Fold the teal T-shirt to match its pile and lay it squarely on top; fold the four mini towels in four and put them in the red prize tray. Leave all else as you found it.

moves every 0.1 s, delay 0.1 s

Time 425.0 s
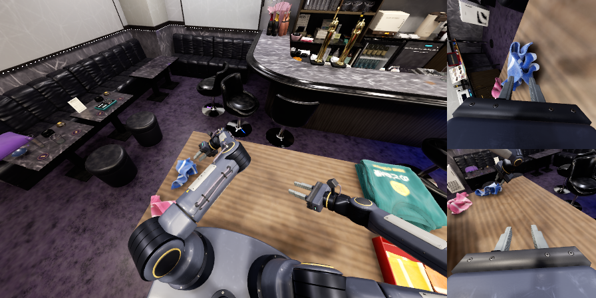C549 R576655325439550561570500571041e630581227 L457684384429567479564574519030e508606329

L481513495499498502500
L483513494e498511502
L486512494
R499499499500500501500 L488510495
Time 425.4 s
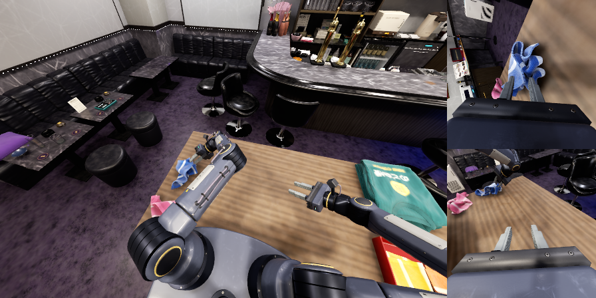C549 R576654325439550561570500571041e630580227 L450689383427564476561577520030e505610331

L493505497
hold
L499500499
hold
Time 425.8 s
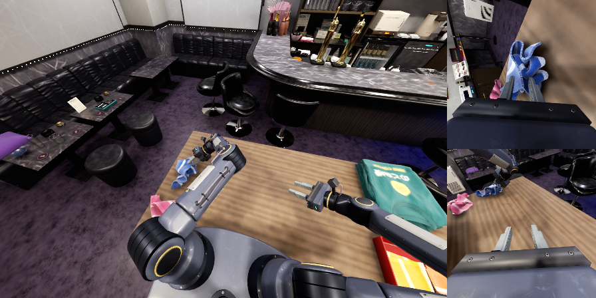C549 R576654325438550561570500571041e629580227 L447691381427564476561577520030e505611332

hold
hold
L499499500500500500485
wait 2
L499500499
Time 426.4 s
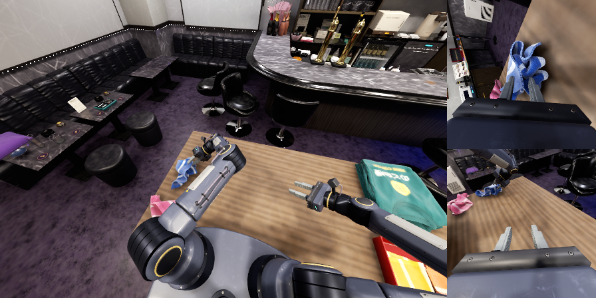C549 R576654325438550561570500571041e629580227 L447691382427564476561577520026e505611332

hold
hold
L499500499500500500493
L499500499500500500493
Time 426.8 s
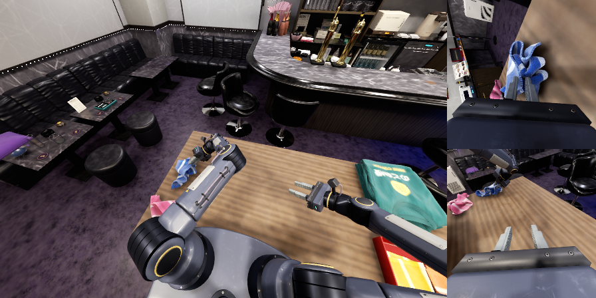C549 R576654325438550561570500571041e629580227 L447691382427564476561577520008e505611332

L499499499500500499495
hold
hold
hold
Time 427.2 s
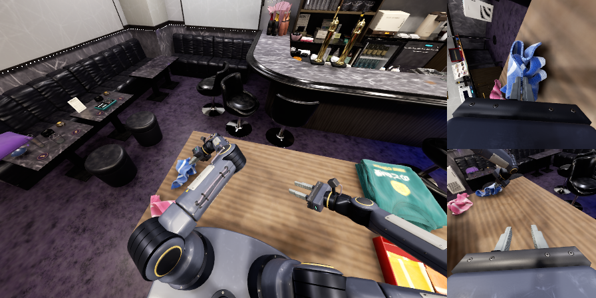C549 R576654325438550561570500571041e629580227 L447691381427564476561577520003e505611332

L499500500
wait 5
L499492498501501498500
L500484497501501496500
L501474496501502492500
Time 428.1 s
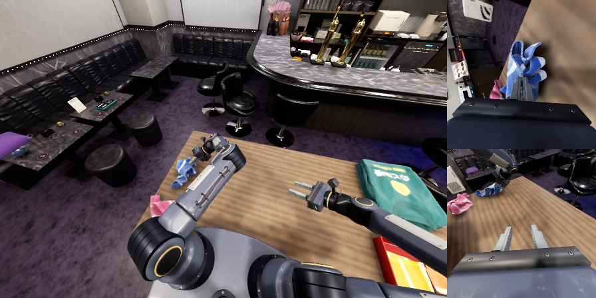C549 R576654325438550561570500571041e629580227 L447691381428565476562576520003e505610331

L502468495501502490500
L503463494501502489500
L504463494501502489500
L505464494501503489500e495458488
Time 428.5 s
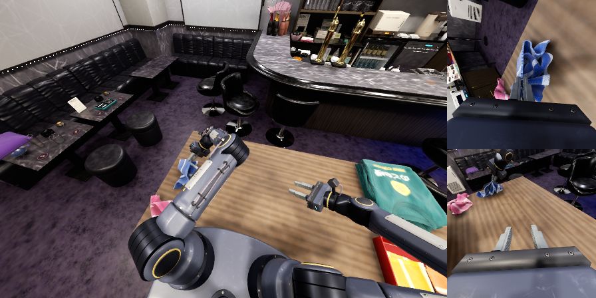C549 R576654325438550561570500571041e629580227 L448678380436574479571567519003e505593328

L505464494501503489500
L506463494501504490500
L507464493500504491500
L508464492500504491500
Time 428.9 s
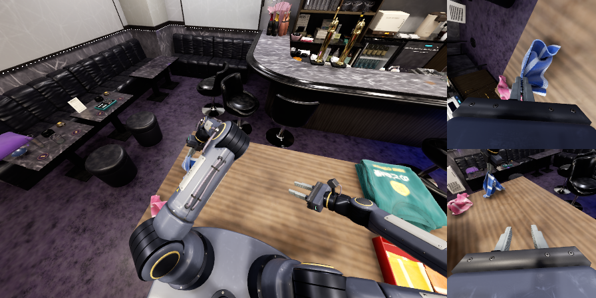C549 R576655325438550561570500571041e630581227 L451664378447583484582555517003e502576323

L510463492501504491500
L511464492501505491500
L513464491501505491500
L514466491500504492500e490474479
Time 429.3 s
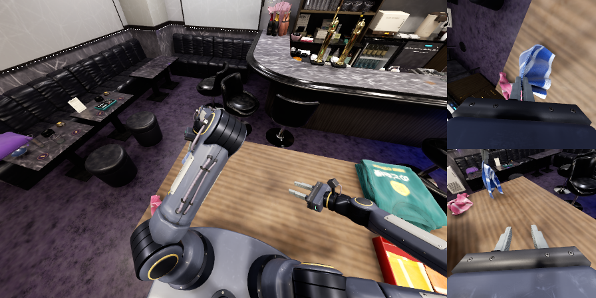C549 R576655325438550561570500571041e630581227 L455649375457589488589544512003e497561314

L515466491500504492500e491477479
L517467491500504491500e489478479
L517467491501504491500
L519467490501505491500
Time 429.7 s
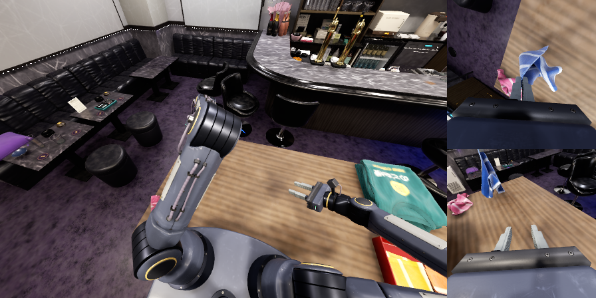C549 R576655325438550561570500571041e630581227 L462636371467594490594534507003e493551305

L520468490501505491500
L521470489501505491500
L522470490501505492500
L524471489501506493500
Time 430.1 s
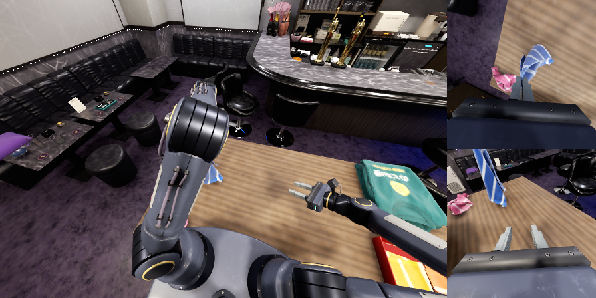C549 R576655325438550561570500571041e630581227 L470623368479598494598521501003e487542296

L525472489501506493500
L526475488501505494500
L528476488501505494500e497494485
L530477488501505494500e499496486
